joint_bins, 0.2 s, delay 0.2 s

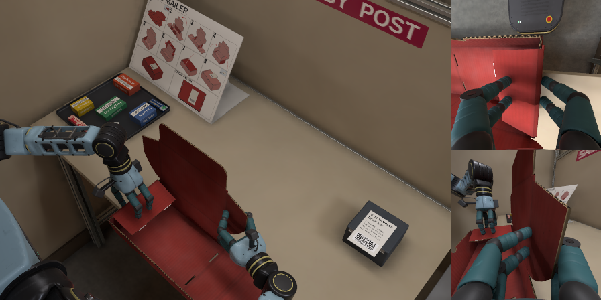R joints 17 41 -31 75 142 -62 -15, 506 -154 943, 28 96 -3, 96 -28 -1, 0, tips 19 3 126, 19 15 129, -19 12 131, -19 0 129. L joints 37 34 -56 107 57 -89 -34, 411 78 877, -1 -22 -97, 1 97 -22, 44, tips 19 30 131, 19 -30 130, -19 -31 130, -19 31 131. Torso joints 753. Base. Camera 44 -576 1919, 48 44 -76, 67 -74 0

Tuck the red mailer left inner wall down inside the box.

128 128 128 128 128 128 128 0 128 128 128 128 128 128 128 128 128 128 128 128 128 128 128 128 128 128 128 104 128 131 128 128 128 128 128 128 128 128 131 128 128 128 128 128
